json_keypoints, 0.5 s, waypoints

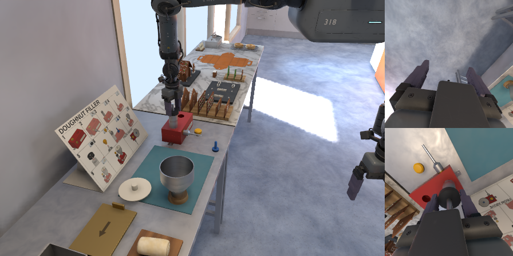R -149 -597 164, 1 1 -100, 79 -61 0, 53. L 464 -5 271, 0 0 -100, 0 -100 0, 94. Base. Camera 1027 -455 827, -84 -4 -54, -5 100 0
{"right": {"points": [-150.1, -597.8, 284.0, -177.9, -574.6, 163.9, -119.9, -619.1, 164.2]}, "left": {"points": [463.9, -4.9, 390.6, 464.0, -61.9, 270.6, 464.0, 52.1, 270.6]}, "base": [0.0, 0.0, 0.000]}

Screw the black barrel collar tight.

{"right": {"points": [-152.9, -600.7, 284.7, -146.2, -566.5, 164.8, -159.5, -634.5, 164.7]}, "left": {"points": [463.3, -5.5, 390.4, 463.4, -62.6, 270.4, 463.3, 51.4, 270.4]}, "base": [0.0, 0.1, 0.000]}
